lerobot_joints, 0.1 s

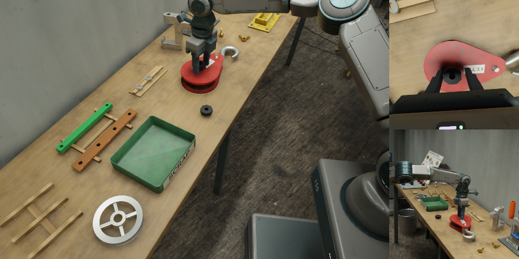R joints 71 63 60 68 -53 76 -166, 525 -442 67, 0 -1 -100, -50 -87 1, 50. Torso joints 464. Camera 465 313 639, 7 -63 -77, -99 -12 1
{"j1.pos": 71.2, "j2.pos": 62.6, "j3.pos": 59.6, "j4.pos": 67.7, "j5.pos": -52.7, "j6.pos": 76.1, "j7.pos": -166.0, "grip.pos": 46, "t1.pos": 464.2}

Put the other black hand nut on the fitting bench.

{"j1.pos": 69.8, "j2.pos": 61.2, "j3.pos": 56.4, "j4.pos": 67.4, "j5.pos": -49.9, "j6.pos": 75.0, "j7.pos": -150.0, "grip.pos": 46, "t1.pos": 464.3}
